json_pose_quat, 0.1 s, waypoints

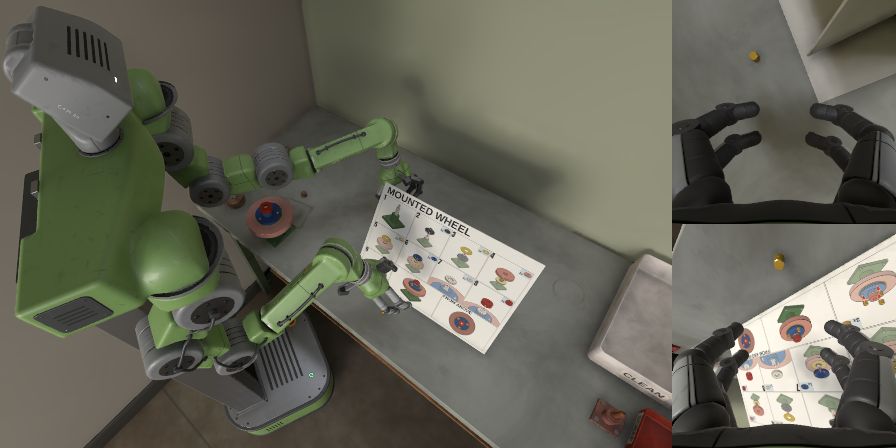R 453 -209 121, 54 -14 -83, 18 98 -5, 90, tips 19 -53 146, 18 53 146, -18 53 147, -18 -53 147. L 631 53 84, 15 -33 -93, -99 -5 -14, 50, tips 18 33 132, 18 -33 132, -18 -33 132, -18 33 132. Base. Camera 218 -547 1017, 17 55 -82, 91 -40 -8
{"right": {"position": [0.453, -0.209, 0.121], "rotation": [0.288, 0.079, 0.953, -0.049], "gripper": 0.090, "thumb": [0.019, -0.053, 0.146], "index": [0.018, 0.053, 0.146], "middle": [-0.018, 0.053, 0.147], "ring": [-0.018, -0.053, 0.147]}, "left": {"position": [0.631, 0.053, 0.084], "rotation": [0.066, 0.704, -0.686, 0.173], "gripper": 0.050, "thumb": [0.018, 0.033, 0.132], "index": [0.018, -0.033, 0.132], "middle": [-0.018, -0.033, 0.132], "ring": [-0.018, 0.033, 0.132]}, "base": [0.000, 0.000, 0.000]}

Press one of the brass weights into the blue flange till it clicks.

{"right": {"rotation": [0.287, 0.086, 0.953, -0.045], "gripper": 0.091, "index": [0.018, 0.055, 0.146], "middle": [-0.018, 0.054, 0.146]}, "left": {"position": [0.669, 0.008, 0.097], "rotation": [0.102, 0.764, -0.604, 0.202]}}
